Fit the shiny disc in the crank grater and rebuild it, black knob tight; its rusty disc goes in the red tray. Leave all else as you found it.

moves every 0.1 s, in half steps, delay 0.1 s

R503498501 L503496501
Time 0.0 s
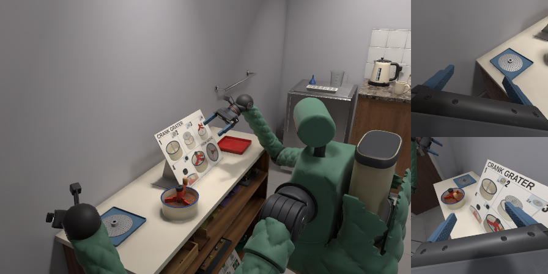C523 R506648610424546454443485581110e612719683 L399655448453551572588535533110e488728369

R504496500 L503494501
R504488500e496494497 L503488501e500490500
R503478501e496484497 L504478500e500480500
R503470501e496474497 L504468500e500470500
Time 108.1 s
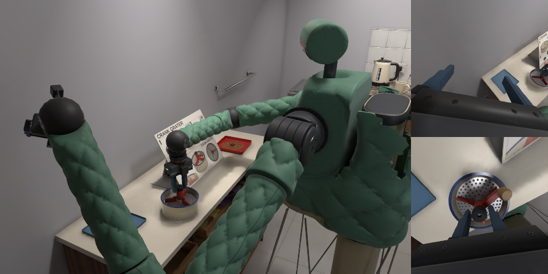C523 R473686537500600500560500580039e538642645 L399588448453551572588535533110e488661369

R503496501500388500500
R503496501500386500500
R502496499500386500500
R503496501500386500500
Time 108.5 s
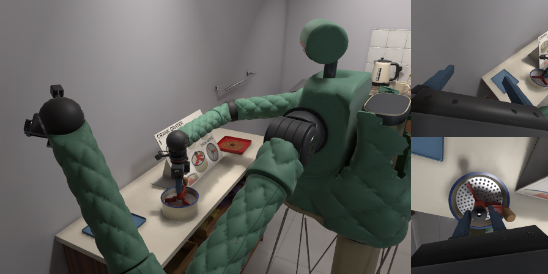C523 R473685537500600500481500598039e536633647 L399588448453551572588535533110e488661369

R503496501500388500500
R504498500500388500500
R503496501500388500500
R503496501500386500500
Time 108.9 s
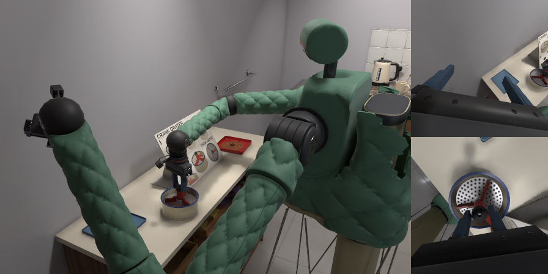C523 R473685537500600501415499553039e534625648 L399588448453551572588535533110e488661369

R503496501499386498500
R504498498499386498500
R502498499500384500500
R503496501498384501500
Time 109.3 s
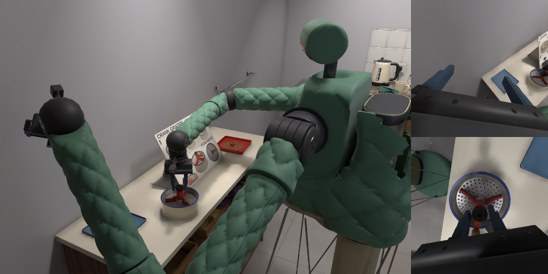C523 R473685537500600501404500473039e533618648 L399588448453551572588535533110e488661369

R503496501500386500500
R503496501500390500500
R503498501500388500500
R503498501500388500500
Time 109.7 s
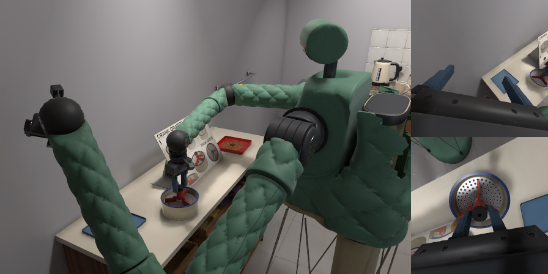C523 R473686537500600500456500410039e532613648 L399588448453551572588535533110e488661369

R502496499500388500500
R504496500500388500500
R504498500500388500500
R503496501500388500500
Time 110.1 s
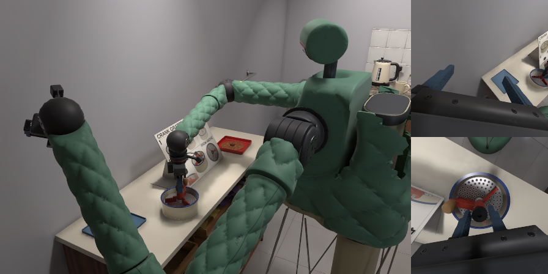C523 R473685537500600500535500406039e531608648 L399588448453551572588535533110e488661369

R503496501500392500488
R503498501500432500500
R502498499500480500481
R502496499500540500500
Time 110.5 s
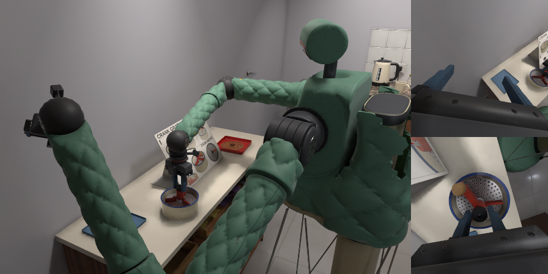C523 R473685537500600500576500435031e531606647 L399588448453551572588535533110e488661369

R502496499500586500500
R503496501500608500500
R503496501500610500500
R503496501500610500500
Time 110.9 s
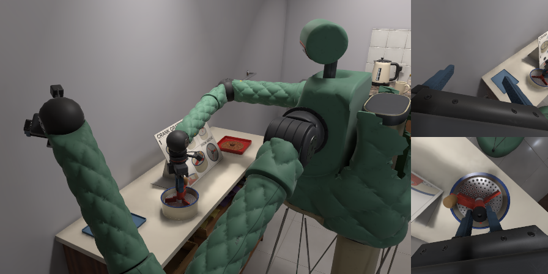C523 R473686537500600500517500401030e531610648 L399588448453551572588535533110e488661369

R503496501500612500500
R503496501502612499500
R503496501502610499500
R503496501500610500500
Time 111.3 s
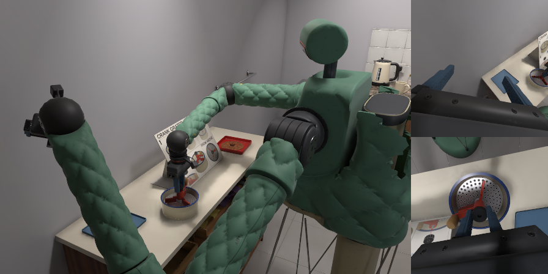C523 R473686537500600500440500420030e532615648 L399588448453551572588535533110e488661369

R503496501500610500500
R503496501500610500500
R504496503500608500500
R504496503500608500500
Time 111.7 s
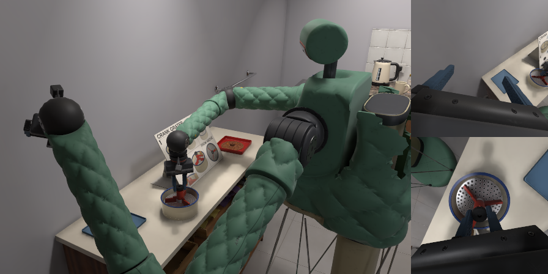C523 R473686537499600500401499488030e533620648 L399588448453551572588535533110e488661369

R504496503500610500500
R504496503500610500500
R504496503499610498500
R504496503500610500500
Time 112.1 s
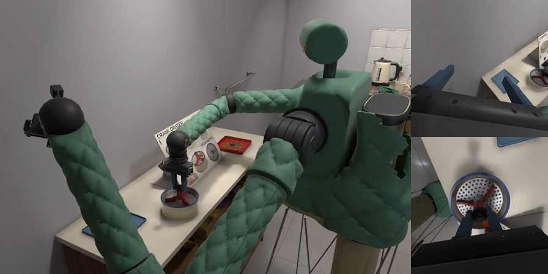C523 R473686537500600500423500564030e534627648 L399588448453551572588535533110e488661369

R505496502500608500500
R505496502500610500500
R505496502500610500500
R504496500498610501500
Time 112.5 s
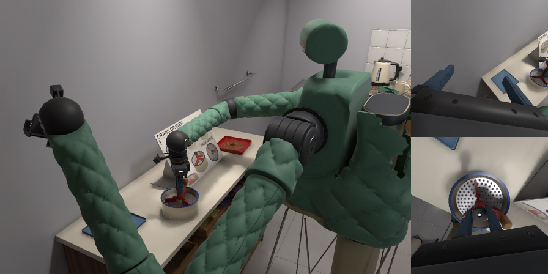C523 R473686537500600501493499600030e536634646 L399588448453551572588535533110e488661369

R504496500498610501500
R504496500498612501500
R504496500498610501500
R504496500498596501500
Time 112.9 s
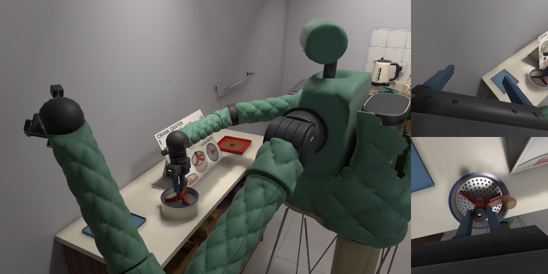C523 R473686537500600501567499574030e538643645 L399588448453551572588535533110e488661369

R504496500498582501500
R504496500499566503500
R504496500499552503500
R503496501500532500500
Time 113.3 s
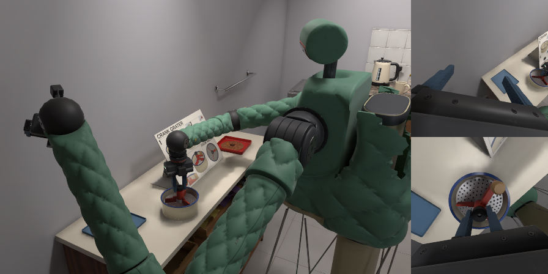C523 R473686537500600500594500535031e540649643 L399588448453551572588535533110e488661369

hold
R504496500500506500500
hold
hold
